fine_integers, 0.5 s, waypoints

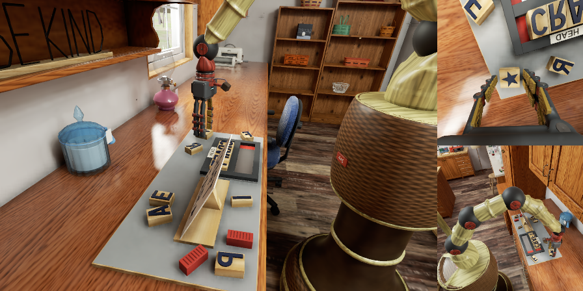R 647 -180 44, 0 0 -100, 47 88 0, 64. Camera 656 652 396, -7 -89 -45, -100 6 4
64674,-18002,4357,-7638,-30424,-53,6396

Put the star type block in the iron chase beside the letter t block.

64765,-18032,4418,-7769,-30412,-62,3631
